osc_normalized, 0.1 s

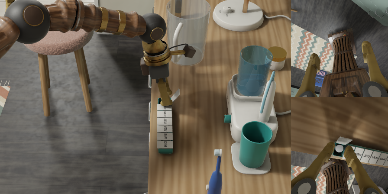R 643 -334 37, 9 -18 -98, -69 -72 7, 25. L 428 -45 238, 0 0 -100, 0 -100 0, 100. Camera -38 -989 907, 50 54 -68, 73 -68 -1

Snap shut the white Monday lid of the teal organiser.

[-0.020, -0.029, 0.061, -0.006, -0.071, -0.054, -0.20, 0.000, 0.000, 0.000, 0.000, 0.000, 0.000, -1.00]
